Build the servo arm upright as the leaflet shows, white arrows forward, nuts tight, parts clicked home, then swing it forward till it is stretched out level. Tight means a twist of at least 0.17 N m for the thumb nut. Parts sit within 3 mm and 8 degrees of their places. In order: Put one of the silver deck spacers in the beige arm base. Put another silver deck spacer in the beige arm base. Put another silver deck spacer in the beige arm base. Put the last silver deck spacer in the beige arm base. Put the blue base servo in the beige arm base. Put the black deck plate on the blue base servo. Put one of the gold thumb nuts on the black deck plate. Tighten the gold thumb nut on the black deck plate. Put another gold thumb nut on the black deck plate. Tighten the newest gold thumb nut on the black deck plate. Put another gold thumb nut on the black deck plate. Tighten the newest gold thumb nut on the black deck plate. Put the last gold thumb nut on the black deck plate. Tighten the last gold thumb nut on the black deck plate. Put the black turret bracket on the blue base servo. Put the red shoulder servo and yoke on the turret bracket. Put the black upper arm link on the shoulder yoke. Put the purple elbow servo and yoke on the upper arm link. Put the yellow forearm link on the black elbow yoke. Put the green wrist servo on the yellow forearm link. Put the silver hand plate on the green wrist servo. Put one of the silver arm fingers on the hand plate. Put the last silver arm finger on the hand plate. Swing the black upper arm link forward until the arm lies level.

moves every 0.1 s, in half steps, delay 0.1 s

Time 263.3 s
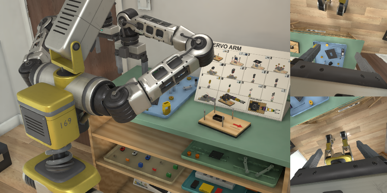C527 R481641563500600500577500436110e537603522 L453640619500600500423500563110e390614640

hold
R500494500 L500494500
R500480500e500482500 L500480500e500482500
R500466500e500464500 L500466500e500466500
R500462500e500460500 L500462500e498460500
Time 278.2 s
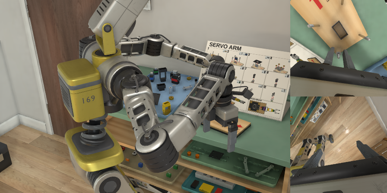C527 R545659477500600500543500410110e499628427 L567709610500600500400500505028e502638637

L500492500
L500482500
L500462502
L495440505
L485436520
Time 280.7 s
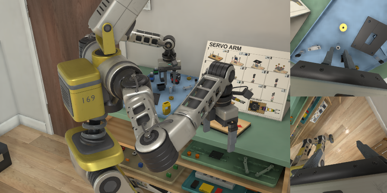C527 R545659477500600500543500410110e499628427 L521704670500600500400500499031e451632674

hold
hold
L504514499
L507528497
L504536499
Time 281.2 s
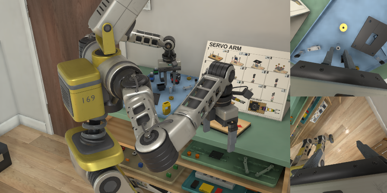C527 R545659477500600500543500410110e499628427 L522706670500600500400500499031e452633674

L500534500
L498526500
L500516500
L500508500
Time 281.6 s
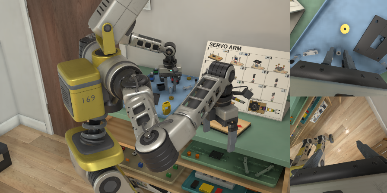C527 R545659477500600500543500410110e499628427 L522712670500600500400500499031e453635673

L500504500
hold
hold
L500500498498500500469
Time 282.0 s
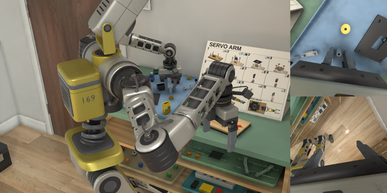C527 R545659477500600500543500410110e499628427 L522713670500600500400500499031e454635673

hold
hold
hold
L500498500
L500488500
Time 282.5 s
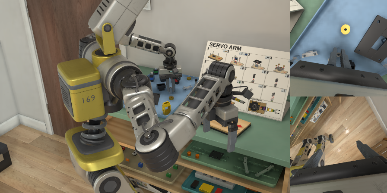C527 R545659477500600500543500410110e499628427 L522713670500600499400500499013e454635673

L500470500e495482503
L503446494e495474503
L506428485e500474502
L516432460e510476500
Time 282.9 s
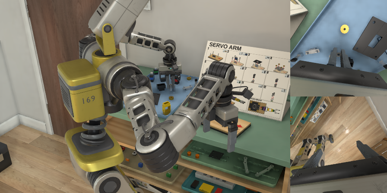C527 R545658477500600500543500410110e499627427 L523704669500600499400500499013e452631674

L528448435e529484494
L535462418500502502500e546490489
L538470411500504500500e557488484
L538478407
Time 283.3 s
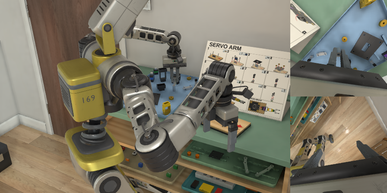C527 R545659477500600500543500410110e499628427 L529693654500600500400500500013e461627672

L540484407500502500500
L540486407
L540490407500502500500
L541490405
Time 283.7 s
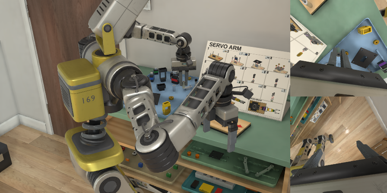C527 R545659477500600500543500410110e499628427 L538690633500600500400500502013e476627665

L541490405498504500500
L538492407
L538492407500502500500
L538490411
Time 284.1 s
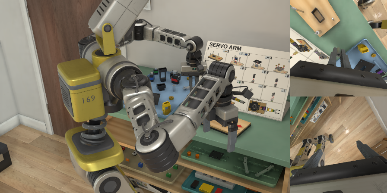C527 R545659477500600500543500410110e499628427 L547688612499600500400499504013e491627653

L534492420500502498500
L525498441e535496457
L516506462e520498473
L509510481498502500500e510502485
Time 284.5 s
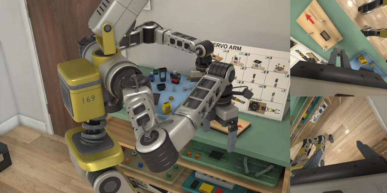C527 R545659477500600500543500410110e499628427 L553687597500600500400500505013e500626643

L503512494
L500508500
L500504500
L500502500
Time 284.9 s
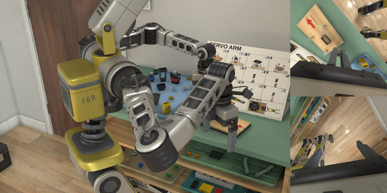C527 R545659477500600500543500410110e499628427 L554689595500600499400500506013e500627643

hold
hold
hold
L500510500
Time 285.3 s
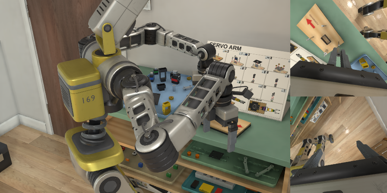C527 R545659477500600500543500410110e499628427 L554689595500600499400500506013e500627643

L498520500
L498524500
L500524500
L500522500502498500500
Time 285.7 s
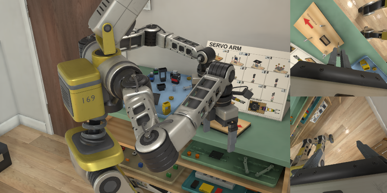C527 R545659477500600500543500410110e499628427 L554694595500600499400500506013e500629643

L500518500
L500514500500500498500
L500512500
L500508500
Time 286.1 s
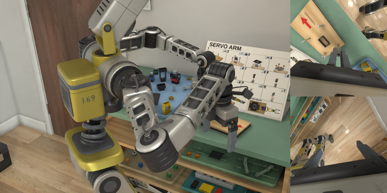C527 R545659477500600500543500410110e499628427 L554697595500600500400500505013e500631642

hold
hold
L500508500
L500520500
L500532500
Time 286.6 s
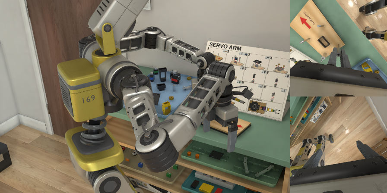C527 R545659477500600500543500410110e499628427 L554699595500600500400500505013e500632642

L500538500
L500540500
L500534500
L500524500
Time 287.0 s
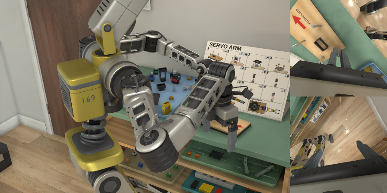C527 R545659477500600500543500410110e499628427 L554707595500600500400500505013e500637641

L500512500
L500506500
hold
hold
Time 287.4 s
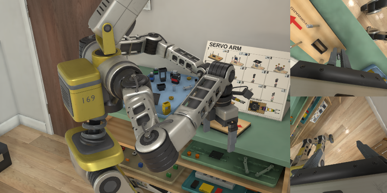C527 R545659477500600500543500410110e499628427 L554710595501600500400501505013e500638641

L500502500500500502515
hold
L500500498500500500500
hold
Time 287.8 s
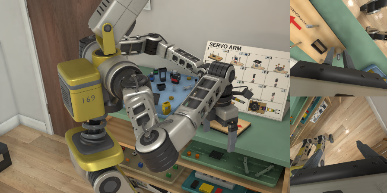C527 R545659477500600500543500410110e499628427 L554710595500600500400500505028e501638640

L500492500
L500480502
L500458502
L497432504500498500500
